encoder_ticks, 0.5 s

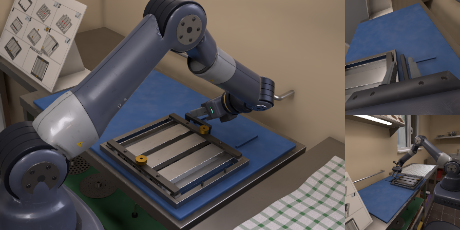R joints 10 59 66 54 78 55, 603 88 73, -2 81 -59, 100 3 1, 31. Torso joints 522. Base. Camera -200 -623 694, 60 61 -51, 73 -68 5
2158,2716,2800,2667,2936,2673,31,522,0,0,2048

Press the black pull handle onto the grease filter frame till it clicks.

2158,2734,2802,2671,2924,2657,31,522,0,0,2048
